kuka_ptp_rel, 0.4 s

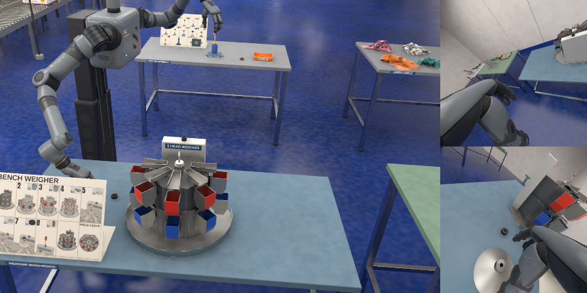R joints -47 29 34 89 91 -53 -75, 115 -591 795, 0 0 -100, 99 14 0, 70, tips 16 -12 122, 29 106 123, 6 44 75, -13 40 67. L joints 22 72 16 131 90 -94 17, 469 281 1313, 1 1 -100, -86 51 0, 69, tips 17 -4 124, 27 -89 125, 6 -89 125, -13 -40 67. Torso joints 791. Base. Camera 924 -1870 1865, -15 85 -51, 98 20 5

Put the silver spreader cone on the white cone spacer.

R: PTP_REL {A1 0.60, A2 -0.15, A3 -0.26, A4 -0.95, A5 -0.03, A6 0.14, A7 -0.69}
R: GRIP(49.0)
R: SET_thumb({thumb_x -0.1, thumb_y 17.0, thumb_z 1.4})
R: SET_index({index_x -1.9, index_y -14.3, index_z 1.8})
L: PTP_REL {A1 0.03, A2 0.01, A3 -0.05, A4 -0.02, A5 -0.01, A6 0.01, A7 0.00}
L: GRIP(69.4)
